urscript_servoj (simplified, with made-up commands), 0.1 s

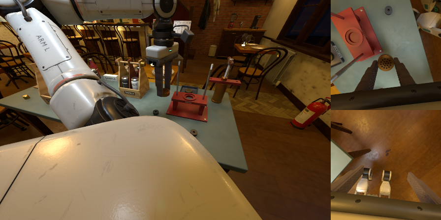R joints 140 16 -111 76 -43 98 -126, 434 -76 243, 0 0 -100, 0 -100 0, 128. L joints 40 133 -28 121 127 -91 135, 230 462 143, 0 0 -100, -78 -63 0, 47. Torso joints 196. Base. Head 70 40. Camera 99 80 375, 26 72 -64, 94 -34 0
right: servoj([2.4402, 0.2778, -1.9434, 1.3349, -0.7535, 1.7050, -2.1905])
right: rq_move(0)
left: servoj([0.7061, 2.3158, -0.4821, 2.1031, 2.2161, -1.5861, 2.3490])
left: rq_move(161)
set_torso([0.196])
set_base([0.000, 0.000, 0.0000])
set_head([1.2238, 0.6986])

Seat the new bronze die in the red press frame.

left: servoj([0.4813, 2.2471, -0.2582, 2.0475, 2.2413, -1.5553, 2.4646])
left: rq_move(181)
set_base([0.000, 0.000, 0.0002])
set_head([1.2226, 0.6986])
